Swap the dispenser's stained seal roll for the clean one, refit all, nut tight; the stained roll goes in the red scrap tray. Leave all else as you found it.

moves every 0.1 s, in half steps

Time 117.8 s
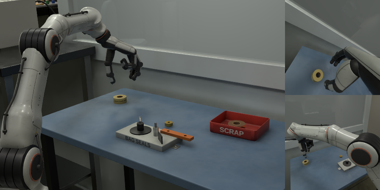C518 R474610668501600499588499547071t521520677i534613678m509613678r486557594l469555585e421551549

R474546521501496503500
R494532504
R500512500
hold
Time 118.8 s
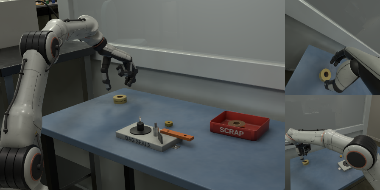C518 R468619673500600499587500550071t521520677i534613678m509613678r486557594l469555585e421552551

hold
hold
hold
R499514497
R499532497
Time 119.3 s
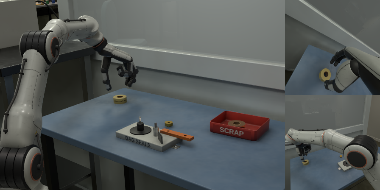C518 R468619673500600500587500550071t521520677i534613678m509613678r486557594l469555585e421552551

R499546497
R500548496503500499500
R500542496
R501532498
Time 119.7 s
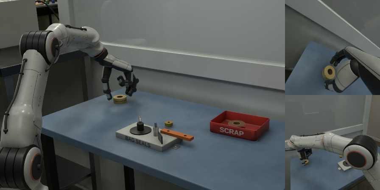C518 R468630673500600500587500550071t521520677i534613678m509613678r486557594l469555585e421552551

R501516498
hold
hold
Rt500504500i500498500m500497500
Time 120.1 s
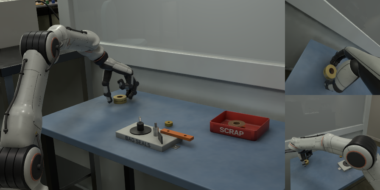C518 R468633673500600500587500550071t521520677i534613678m509613678r486557594l469555585e421552551

Rt500509500i500492500m500492500
Rt500513500i500488500m500488500
Rt500511500i500488500m500488500
Rt500501500i500499500m500499500
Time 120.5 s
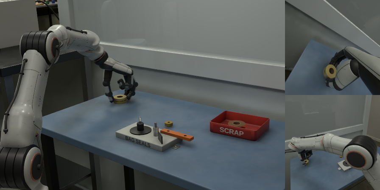C518 R468633673500600500587500550052t521530677i534603678m509603678r486557594l469555585e421552551

Rt501507498i499499499m500498498r500500497l501500498
Rt501515497i499496499m500496498r500500496l501501496
Rt501518497i499493499m500493498r500500496
Rt501517497i499490499m499491498r500500496l501501496
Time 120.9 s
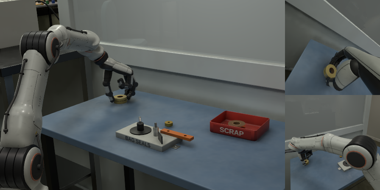C518 R468633673500600500587500550050t522532676i533604678m509604678r486557590l470556581e421552551

Rm499489498r500500496l501501497
Rt501517496i499489498r500500496l501501497
Ri499490498r500501496l500501497
hold
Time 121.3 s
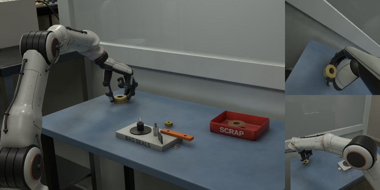C518 R468633673500600500587500550050t522531676i533602678m508602678r486558586l470558577e421552551

R499494497m500491497r499501496l500501497
R499472497
R499444497r499501497l500501497
R503412488
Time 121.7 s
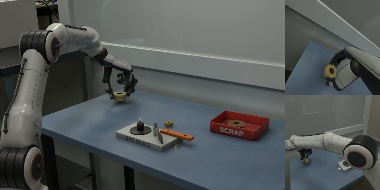C518 R468627673500600500587499549050t521531676i533602678m509602678r486558582l469559574e421552550

R506396474500498500500r500502498l500501498
R514404442499494502500
R520430412499492502500
R526460389500490500500r500502499
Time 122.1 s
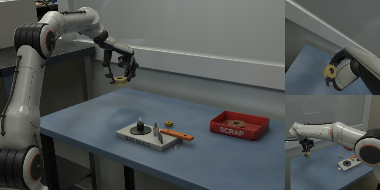C518 R471608662500600501585500553050t522531676i533602678m509602678r486560580l469560572e420544538

R527484378498488499500
R528498376497488501500
R528500376499490502500
R529498374499490502500
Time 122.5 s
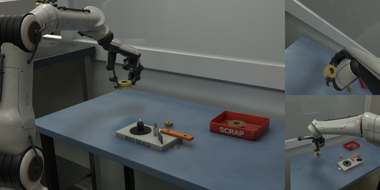C518 R477607636500600501580499560050t522531676i533602678m509602678r486561579l469560572e416535514

R529496374497490501500
R530498377498490499500
R530500377498488499500
R528498376497488501500
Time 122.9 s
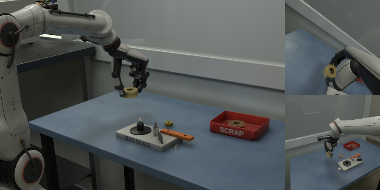C518 R484607609500600502574499567050t522531676i533602678m509602678r486561579l469560572e408532494

R527498378496490500500
R528502385496490500500
R527508393497492501500
R520518416497494501500
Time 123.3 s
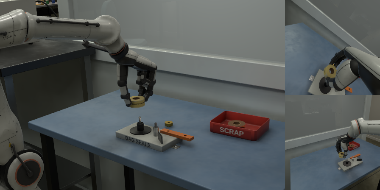C518 R490607584500600502569499573050t521531676i533602678m509602678r486561579l469560572e396534483

R513530444497496501500t500518497
R508540473496498500500
R505542489
R501530498
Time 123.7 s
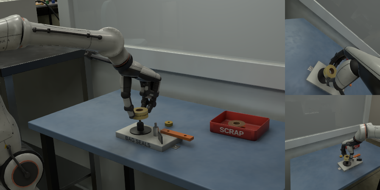C518 R491615576500600501567500574050t521531677i533602678m509602678r486561579l469560572e393535483

R500514500
hold
hold
hold
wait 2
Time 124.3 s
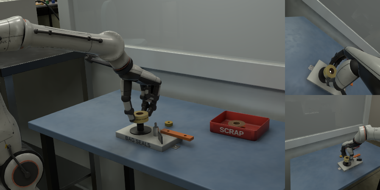C518 R491617576500600500567500574050t521531677i533602678m509602678r486561579l469560572e394535483

R500500500
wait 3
R500504500
R502510501
R503516499
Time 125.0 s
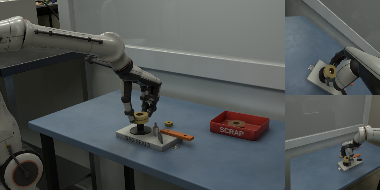C518 R491618576500600500567500574050t521531677i533602678m509602678r486561579l469560572e394534484

R501518498
R500520500
R500524500
R501524498
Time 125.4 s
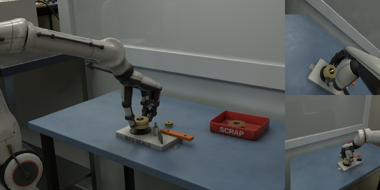C518 R492623576500600500567500574050t520531677i533601678m509602678r486561579l469560572e395534484

R501522498
hold
R500504500
hold
hold
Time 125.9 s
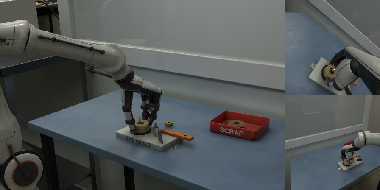C518 R492626576500600500567500574051t521530677i534602678m509602678r486561579l469560572e396534485

Rt501510498i500496499m500496499
Rt501500500i500499500m500499500
Rt500499500i500501500m500501500
Rt500499500i500502500m500502500
Rt500499500i500503500m500502500
Rt500498500i500503500m500503500
Rt500492500i500507500m500507500r500497504l501498504
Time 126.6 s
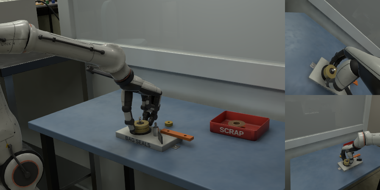C518 R492626576500600500567500574056t521528677i534605678m509605678r486561579l469560572e396534485

Rr500496505l500498504
Rt501495500r500497510l501497508
Rt501499500l500499505
R501488498r500499505l500500504
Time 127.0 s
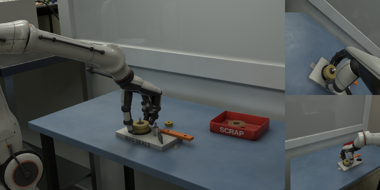C518 R492626576500600500567500574068t521521677i534611678m509611678r486557590l469557580e396534485

R501466498t500501500r500500503l500500502
R506442496t500507500i500495500m500495500r500500504l501499504
R513424491t500513500i500489500m500489500
R537432478t500512500i500489500m500488500
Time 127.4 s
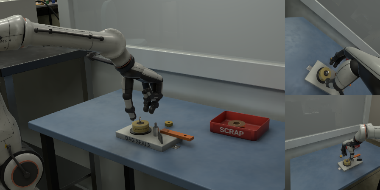C518 R494613575501600500567499574052t521530677i534603678m509603678r486557594l470556584e394535484

R573458459t500510500i500490500m500489500
R595486445t500503499i500499500m500499500r500500499
R604498441t500499500i500499500m500499500r499500500
R601508442500500500500t500499500
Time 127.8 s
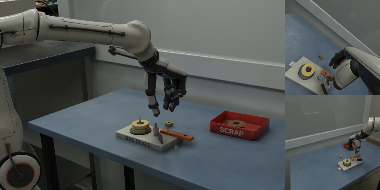C518 R514610564500600501567500574042t521535676i534598678m509598678r486557593l470556584e401533492

R597518444t500507499i499496500m500495499r500500498l500500499
R577530455t500502500i500499500m500498500r501500500l500500501
R544540472t500504500i500499500l501500500
R519538487t501509498i500496499m500496499r500500498l501500498
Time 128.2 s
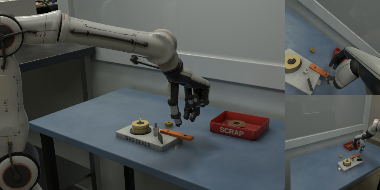C518 R528616556499600501567500574037t521538676i533596678m509595678r486557593l470556584e413532497

R504522495t500502500i500499500m500499500r499500500l501500500
R498506499t500497500m500500501r499500501
Rm500502501r500500502
Rl500500501
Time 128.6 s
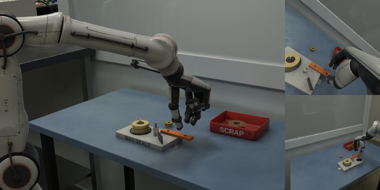C518 R528619555500600500567500574036t522538676i533595678m509595678r486557594l470556585e413532497

Rt500499501
hold
R500512500
R501538498500498500500
R501552498
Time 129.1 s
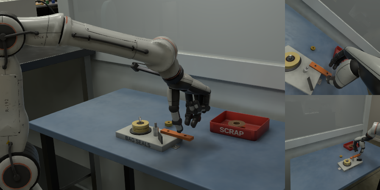C518 R528621555500600500567500574036t521538677i533595678m509595678r486557594l470556585e414532497

R501552498
R498534499500500500500
R498514499
hold
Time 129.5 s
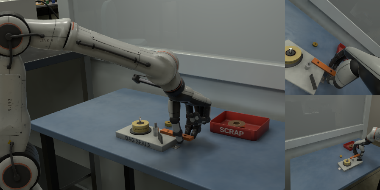C518 R529630555500600500566500575036t521538677i533595678m509595678r486557594l470556585e417533498

hold
Rt500507500i500495500m500494500
Rt500512500i500490500m500489500
Rt500513500i500489500m500488500
Rt500505500i500490500m500495500
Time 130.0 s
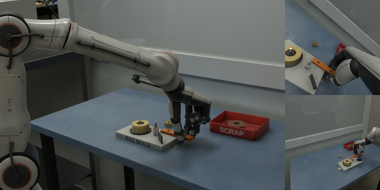C518 R528630555500600500566500575019t522546678i534587678m509586679r486557594l470556585e417533498

Rt500506498i500498499m500497498
Rt502520493i499494497m500492495r500500497l500500497
Rt503533487i497489495m499486493r500500496l501500496
Rt504535486i497485494m499484492r500500496l501501496
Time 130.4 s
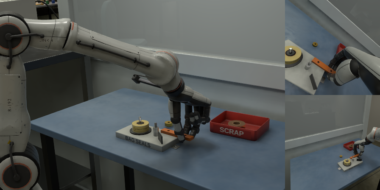C518 R528630555500600500566500575016t522549676i534587678m509586678r486557591l470556582e417533498

Rt503533487i497483494m499482492r500500496l501501496
Rr500500496l501501496
Rr500501496
Rr500501496l500501497
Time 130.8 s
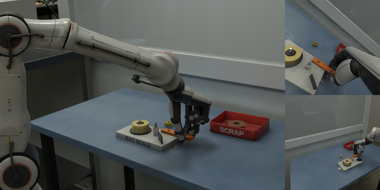C518 R528630555500600500566500575016t522549676i533586678m510586678r486557586l470557578e417533498

hold
R498484499r499501496l500501497
R498458499
R493430501r499501497l500501497
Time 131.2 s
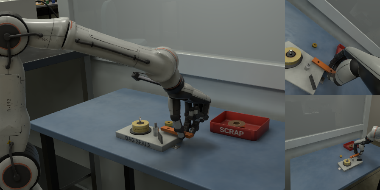C518 R528626555500600500566500575016t522549676i533586678m510586678r486558582l470558574e415533498

R482410505
R452422517r500502498
R413456534
R398492538
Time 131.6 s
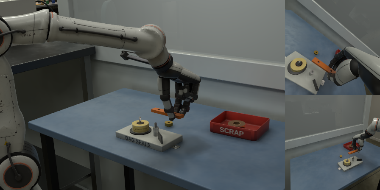C518 R518612559500600500567499575016t522549676i533586678m510586678r486560580l469559573e404533494

R413512529
R444520520499502502500
R476520509
R495514502
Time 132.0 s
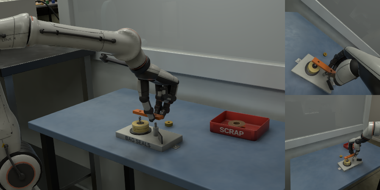C518 R505615564501600499567500574016t522549676i533586678m510586678r486560580l469559572e395534489

hold
R500502500502498501500
hold
R501500498
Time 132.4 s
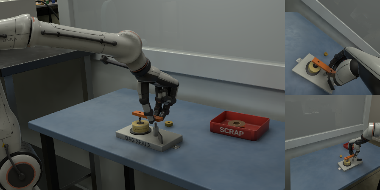C518 R505616564500600500567500574016t522549676i533586678m510586678r486560580l469559572e396534489

hold
hold
R500502500500498500500
R500504500500496500500
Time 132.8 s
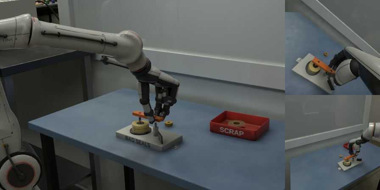C518 R505616564500600500566500575016t522549676i533586678m510586678r486560580l469559572e396534489

R500506500
R500510500500498500500
R500512500
R500512500
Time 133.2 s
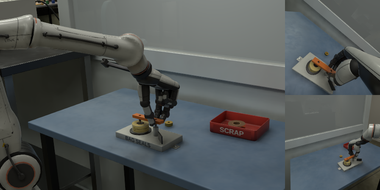C518 R505619564500600500565500576016t522549676i533586678m510586678r486560580l469559572e397533490

R498512499
R498512499
R500514500
R500516500
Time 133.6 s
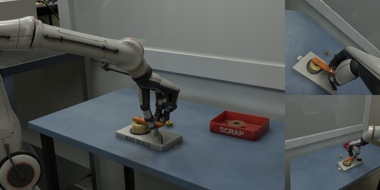C518 R505622564500600500565500576016t522549676i533586678m510586678r486560580l469559572e397533490

R498512499
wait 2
R501500498t501517495i499492498m499491497
Rt500499500i500499500m500499500
Ri500501500m500501500
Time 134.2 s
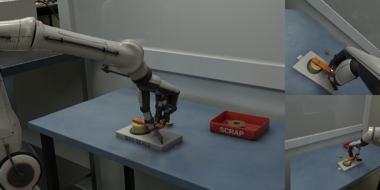C518 R505623564500600500565500576017t522548677i534587678m509586678r486560580l469559572e398533490

Rt500499500i500502500m500502500
Rt500499500i500502500
Rt500498500i500503500m500503500
Rt500493500i500506500m500506500r500500504l500500503
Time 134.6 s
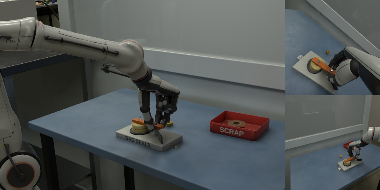C518 R505623564500600500565500576023t522545677i534590678m510589678r486560580l469559572e398533490

Ri500504500m500505500r500498505l500498505
Ri500502500r500496507l501496506
Rr500498508l501498507
R500486500t500496500i500503500m499504500l500500505
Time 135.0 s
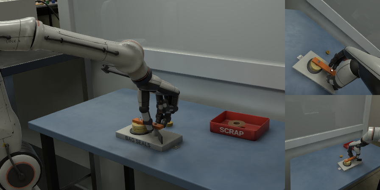C518 R505623564500600500565500576033t522540677i534594678m510594678r486557589l469556581e398533490

R500462500r500501505l500501504
R504448515i500503500r500500503
R515448543r500500503
R527466573l501499501
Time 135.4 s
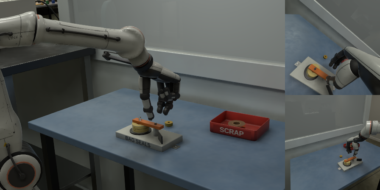C518 R507612570500600500565500576040t522536677i534597678m509597678r486557593l469556583e399533490

R535488599
R538510611l501499501
R538524611
R530536585
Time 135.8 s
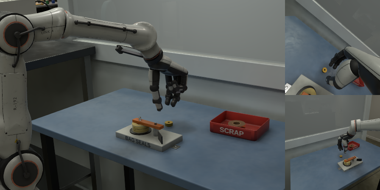C518 R515615593499600498565502576040t522536677i534597678m509598678r486557594l470555584e416533501

R516546545
R506540516
R501522503
R498508499
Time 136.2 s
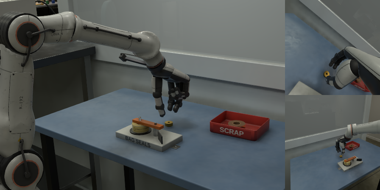C518 R517622597499600499565501576040t522536677i534597678m509598678r486557594l470555584e421534505

hold
hold
hold
R501498498
R501500498
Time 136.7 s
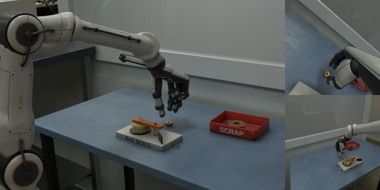C518 R517623597500600500565500576040t522536677i534597678m509598678r486557594l470555584e421534505

R501514498
R501530498
R498540499
R498538499
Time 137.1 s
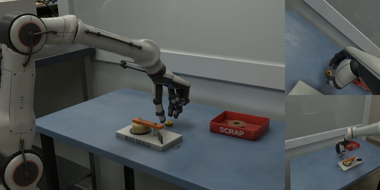C518 R517629597500600500565500576040t522536677i534597678m509598678r486557594l470555584e422534506

R498534499
R499526497
R501514498
hold
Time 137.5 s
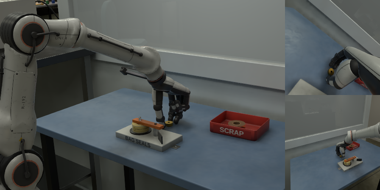C518 R517634597500600500565500576040t522536677i534597678m509598678r486557594l470555584e424534507

hold
Rt499504500i500497500m500497500
Rt499509500i500492500m500491500
Rt499513500i500488500m500487500
Rt500504499i500499500m500498499r500500499
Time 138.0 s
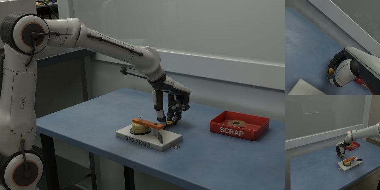C518 R517634597500600500565500576026t521542677i534590678m509589678r486557594l470555584e424534507

Rt501509498i499496499m500497498r500500497l500501498
Rt501515496i499495498m500494497r500500496l501500496
Rt502518495i499492498m500492497r500500496l501501496
Rm500492497r500500496l501501496
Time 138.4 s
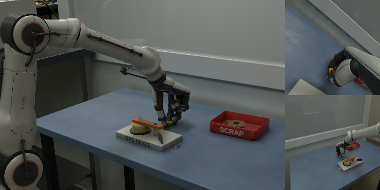C518 R517634597500600500565500576020t522547676i534587677m509589677r486557590l470556580e424534507

Ri499493498m500491497r500500496l501501496
Rt501515496r500500496
Rr500501496l500501497
R498496499r499501496l500501497
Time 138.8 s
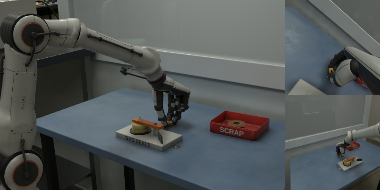C518 R517634597500600500565500576019t522547676i534587677m509588678r486557585l470557577e424534507

R498474499
R498446499r499501497l500501497
R495410496
R488394488
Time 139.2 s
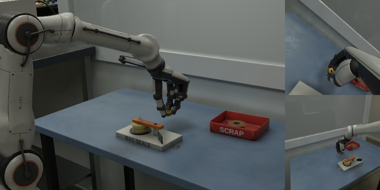C518 R516624597500600500565500576019t522547676i534587677m509588678r486558581l469559573e421534505

R461402466500502500500r500502498l500501499
R433434441
R414468426499502502500
R411494422499502502500r500502499
